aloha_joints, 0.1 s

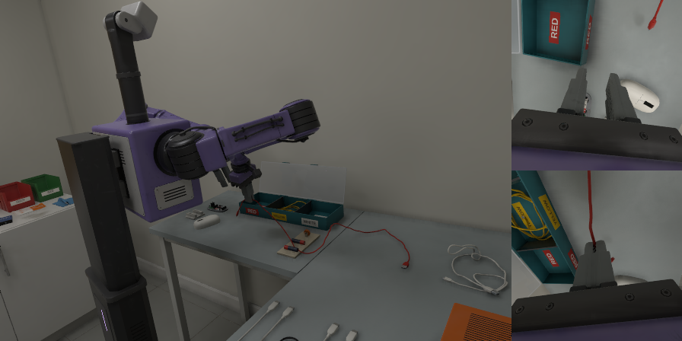R joints 103 31 69 126 55 78 157, 389 -30 138, 21 12 -97, -97 -12 -23, 2. L joints 121 57 50 132 67 63 -24, 423 153 161, 24 -20 -95, -96 -19 -20, 29. Torso joints 762. Base. Camera -336 -1012 573, 60 76 -26, 76 -64 -12
[2.117, 0.993, 0.874, 2.304, 1.164, 1.101, -0.414, 0.31, 1.793, 0.547, 1.197, 2.192, 0.957, 1.360, 2.741, 0.02, 0.762, 0.000, 0.000, 0.000]

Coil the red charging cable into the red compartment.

[2.117, 0.992, 0.875, 2.303, 1.165, 1.101, -0.414, 0.30, 1.712, 0.523, 1.128, 2.146, 0.879, 1.303, 2.757, 0.00, 0.762, 0.000, 0.000, 0.000]
